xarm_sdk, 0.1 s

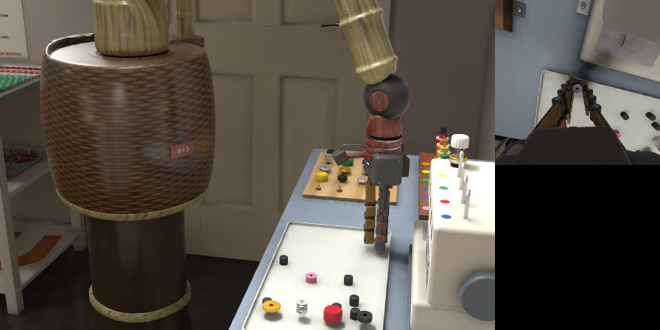R 592 176 35, 0 0 -100, 79 -62 0, 19. Base. Camera 1300 -800 608, -70 63 -34, 67 74 -1
arm.set_servo_cartesian([591.7, 175.9, 34.9, 179.8, -0.1, 51.8])
arm.set_gripper_position(124)
base.move(0.0, 0.0, 0.0)

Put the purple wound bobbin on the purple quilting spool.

arm.set_servo_cartesian([569.1, 199.9, 58.4, 179.8, 0.0, 49.4])
arm.set_gripper_position(85)
base.move(0.1, 0.2, 0.0)
